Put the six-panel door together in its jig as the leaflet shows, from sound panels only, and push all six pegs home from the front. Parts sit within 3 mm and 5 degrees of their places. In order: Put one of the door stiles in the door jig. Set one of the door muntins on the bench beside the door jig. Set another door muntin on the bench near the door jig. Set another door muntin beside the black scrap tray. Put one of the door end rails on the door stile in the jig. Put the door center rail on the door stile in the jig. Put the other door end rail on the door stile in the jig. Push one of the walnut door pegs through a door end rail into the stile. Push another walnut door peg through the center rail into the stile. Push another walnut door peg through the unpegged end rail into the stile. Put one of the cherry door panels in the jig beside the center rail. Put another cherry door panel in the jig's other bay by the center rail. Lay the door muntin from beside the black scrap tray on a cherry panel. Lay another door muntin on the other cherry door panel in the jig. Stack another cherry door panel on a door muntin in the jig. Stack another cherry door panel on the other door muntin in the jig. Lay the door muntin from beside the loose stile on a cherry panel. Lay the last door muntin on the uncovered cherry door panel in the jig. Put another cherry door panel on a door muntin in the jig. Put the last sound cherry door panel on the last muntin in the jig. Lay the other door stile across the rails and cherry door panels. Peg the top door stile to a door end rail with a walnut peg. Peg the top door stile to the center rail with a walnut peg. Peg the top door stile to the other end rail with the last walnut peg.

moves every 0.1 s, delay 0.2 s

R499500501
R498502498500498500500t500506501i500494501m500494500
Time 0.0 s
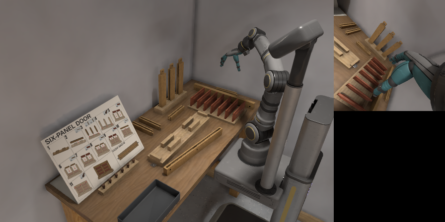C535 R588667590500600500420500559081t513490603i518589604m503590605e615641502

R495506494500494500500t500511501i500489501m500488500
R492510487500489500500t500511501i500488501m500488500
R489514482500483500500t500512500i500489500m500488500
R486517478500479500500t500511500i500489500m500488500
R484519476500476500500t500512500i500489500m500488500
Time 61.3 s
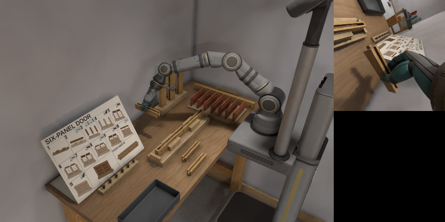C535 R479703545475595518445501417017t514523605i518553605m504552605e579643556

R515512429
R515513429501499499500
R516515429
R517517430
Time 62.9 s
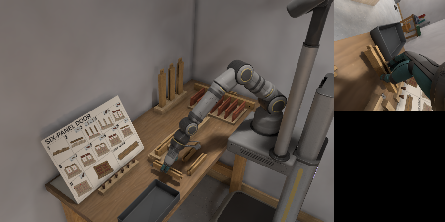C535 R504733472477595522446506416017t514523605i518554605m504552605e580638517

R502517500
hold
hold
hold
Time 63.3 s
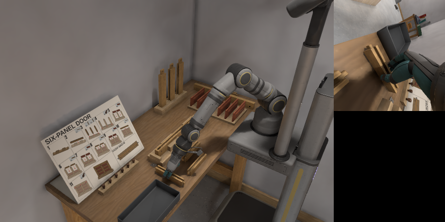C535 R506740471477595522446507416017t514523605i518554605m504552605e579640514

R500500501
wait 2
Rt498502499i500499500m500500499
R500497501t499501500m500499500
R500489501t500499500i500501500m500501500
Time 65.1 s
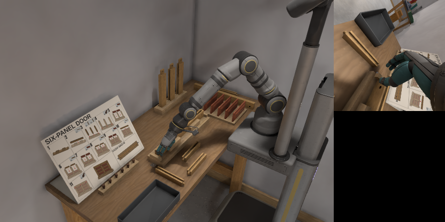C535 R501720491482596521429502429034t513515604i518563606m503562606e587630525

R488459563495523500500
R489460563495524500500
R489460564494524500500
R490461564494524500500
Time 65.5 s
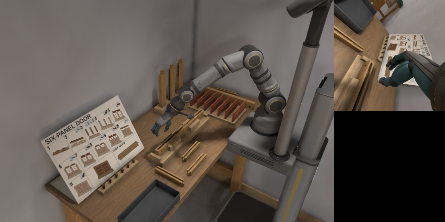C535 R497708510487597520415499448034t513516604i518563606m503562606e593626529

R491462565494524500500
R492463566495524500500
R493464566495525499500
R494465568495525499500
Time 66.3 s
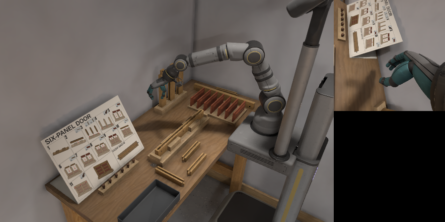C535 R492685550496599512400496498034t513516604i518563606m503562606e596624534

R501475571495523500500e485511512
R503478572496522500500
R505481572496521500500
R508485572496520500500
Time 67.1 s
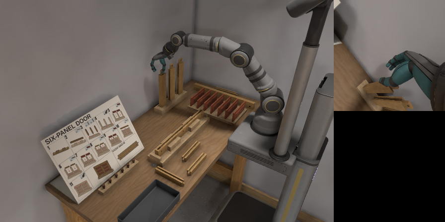C535 R494671593500600502410499544034t513516604i518563606m503562606e587631545

R507508523
R504507512
R502504505500501500500
hold
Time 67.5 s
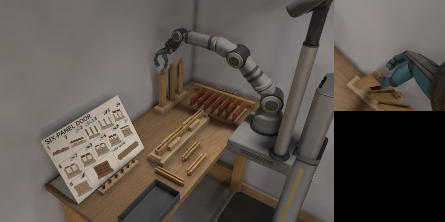C535 R497672606500600500416500554034t513516604i518563606m503562606e585635550

hold
hold
R501508501
R501516501
R501523501
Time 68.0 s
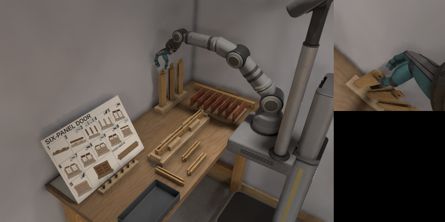C535 R498673607500600500417500555034t513516604i518563606m503562606e585635551

R501526501
R501526500
R501526500
R501524500
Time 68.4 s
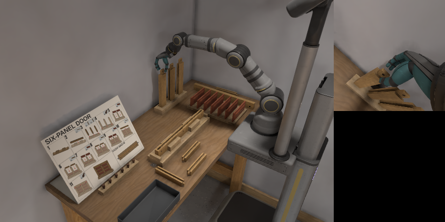C535 R498679608500600500417500555034t513516604i518563606m503562606e585634550

R501521500
R501514501
hold
R501503501
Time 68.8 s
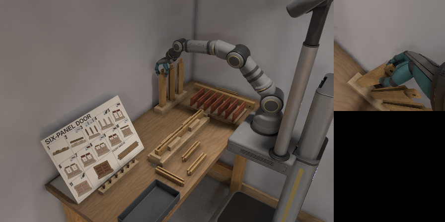C535 R498687608500600500417500555034t513516604i518563606m503562606e585634550

hold
hold
hold
Rt501511500i500491500m500491500
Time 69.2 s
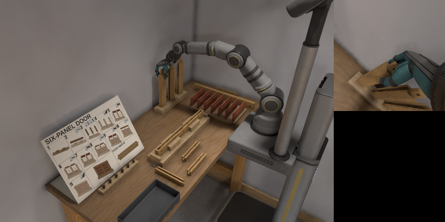C535 R498689608500600500417500555034t513516604i518563606m503562606e585635550

hold
hold
hold
Rt500505500i500495499m500497499
Rt500508499i500494499m500496498
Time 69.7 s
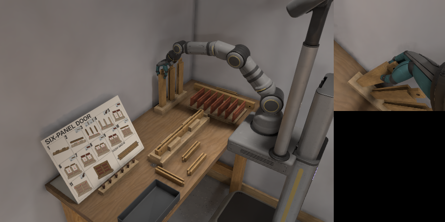C535 R498689608500600500417500555019t514523605i518555606m503555606e585635550

Rt500511498i499492498m500495497
Rt501513497i499492498m500494497
Rt500513496i499491497
Ri500492497
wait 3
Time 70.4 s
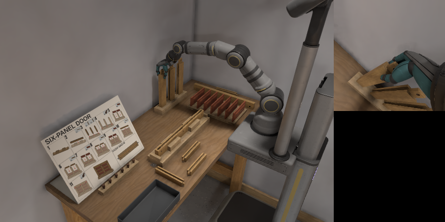C535 R498689608500600500417500555017t513524605i517554606m503553605e585635550

R500490500
R500479500
R500468500
R501462500500500499500
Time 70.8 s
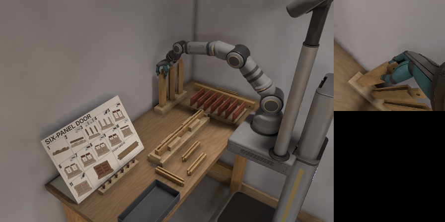C535 R498689608500600500417500555017t513524605i518554605m503553605e585635550

R501463501
R501469501
R501479501
hold
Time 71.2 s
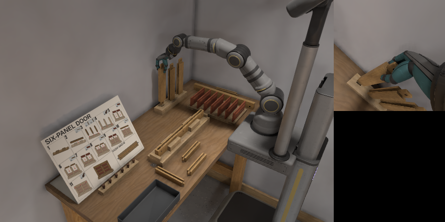C535 R498678607500600500417500555017t513524605i518554605m503553605e585634550

hold
hold
hold
R500499490
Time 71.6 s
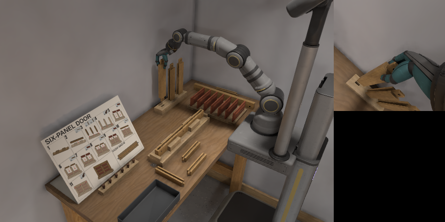C535 R498673607501600500417501555017t513524605i518554605m503553605e585635551

R500498478
R500497461
R500495447
R500493436
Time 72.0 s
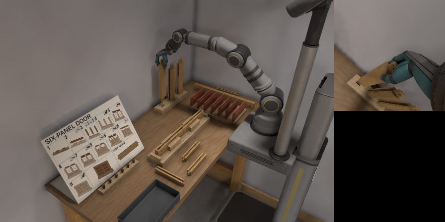C535 R498673605501600500417501555017t513524605i518554605m503553605e586634549

R500491430
R500489427
R500488426
R500488426
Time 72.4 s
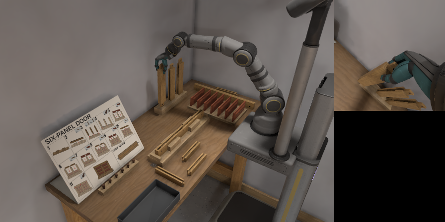C535 R497672587500600500417500555017t513524605i518554605m503553605e591627540

R500489426499500500500
R500490426
R499491426
R499493425499500499500
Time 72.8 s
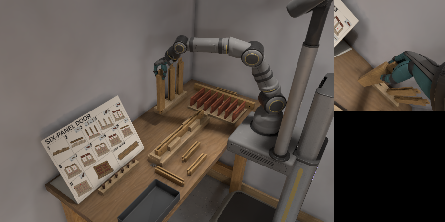C535 R497668564500600500417500555017t513524605i518554605m503553605e596624532

R499495425
R499497425
R499498426499500500500e495507475
R499500426e493509473
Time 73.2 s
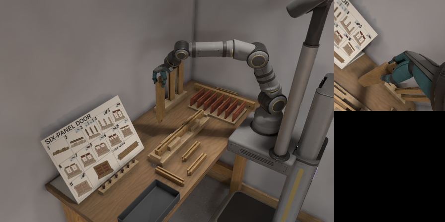C535 R496666541501600499417501555017t513524605i518554605m503553605e598623525

R499501428
R499502436
R499502447499500500500
R500505463
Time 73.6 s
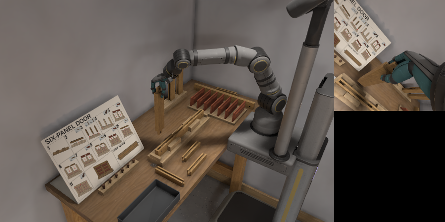C535 R495666517501600499417501555017t513524605i518554605m503553605e596626518

R500506477
R500506489
R500503496
hold
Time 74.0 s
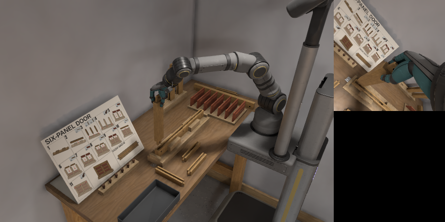C535 R495668503501600498417502555017t513524605i518554605m503553605e593629512

hold
hold
R501502502
R501506502500501500500
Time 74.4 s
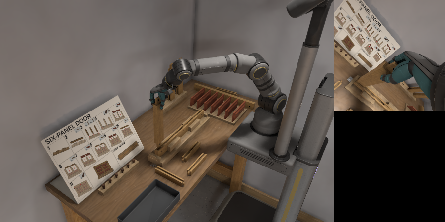C535 R495669502501600498417502555017t513524605i518554605m503553605e593629512

R501508502
R501510502
R501510502
R501510502
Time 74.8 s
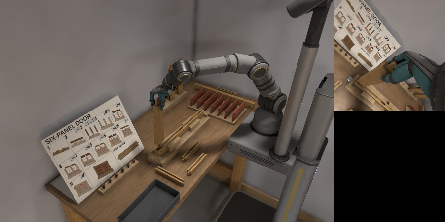C535 R495670502501600498417502556017t513524605i518554605m503553605e593629512

R500509501
R500509501
hold
hold
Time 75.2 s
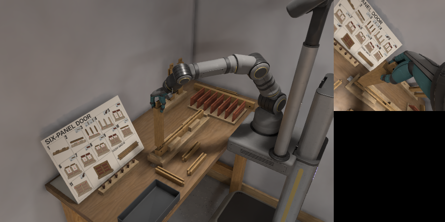C535 R495673502501600498417502556017t513524605i518554605m503553605e594629512

hold
hold
R501504501
R501508501
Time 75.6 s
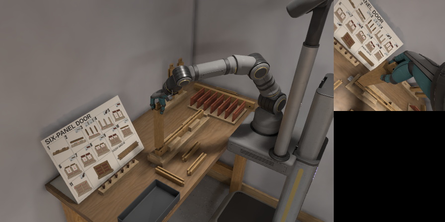C535 R495675502501600498417502556017t513524605i518554605m503553605e594629512

R501511502
R500511502
hold
R500504501
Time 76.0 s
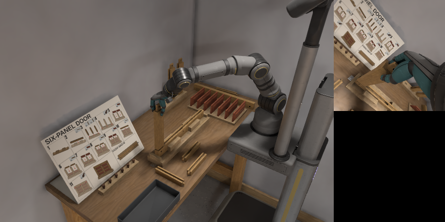C535 R495678502501600498417502556017t513524605i518554605m503553605e594629511

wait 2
Rt499502499i500499500m500500501
R500498501t500501500i500500501m500500501
R500490502t501500500i500501500m500501500
R500481502t500499500m500501499
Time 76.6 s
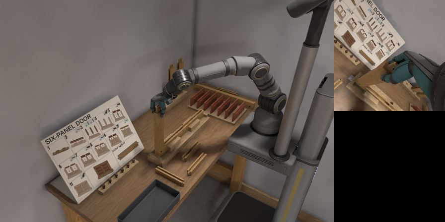C535 R495679502501600498417502556018t513523605i518554605m503553605e594629511

R501472502t500499500i500501499m500502499
R501468501t500498500i500502500m500502500
R501468501t500494500i500506500m500506500
R501471502t500494499i500507500m500506500
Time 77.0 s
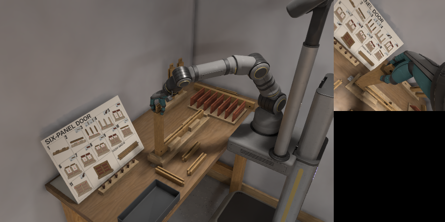C535 R495675502501600498417502556021t513521605i518555605m503555605e594629512

R505475509m500505500
R510479518
R514480533
R517481546t499500500
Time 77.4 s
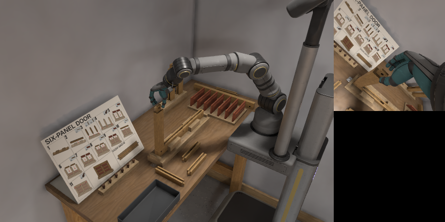C535 R495667502501600498417502556031t513517605i518561605m503561605e593629512

R516482559
R513485567t500501500
R509489572501500500500
R505493575
